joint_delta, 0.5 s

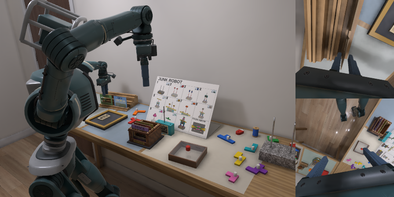R joints 153 35 -119 95 -41 99 -130, 377 -177 451, 0 0 -100, 0 100 0, 110. L joints 83 123 -98 82 -84 76 -74, 99 713 110, 0 0 -100, -53 -85 0, 22. Torso joints 394. Base. Camera 354 -1004 682, 3 94 -35, 100 -6 -6

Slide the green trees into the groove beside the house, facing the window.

L507492464492503467497478 B500500500
